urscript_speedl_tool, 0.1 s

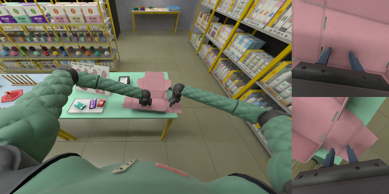R 243 738 521, -4 100 1, 75 3 66, 36. L -1 777 539, 3 98 21, 99 0 -13, 56. Base. Head 6 50. Camera 794, 0 77 64, 100 0 0

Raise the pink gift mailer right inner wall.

speedl(in_tool([-0.039, 0.085, 0.016, -0.02, 0.02, 0.92]), a=5) # right
rq_move(139) # right
speedl(in_tool([0.000, 0.000, 0.000, 0.00, 0.00, 0.00]), a=5) # left
rq_move(124) # left
set_base([0.000, 0.000, 0.00])
set_head([0.00, 0.00])
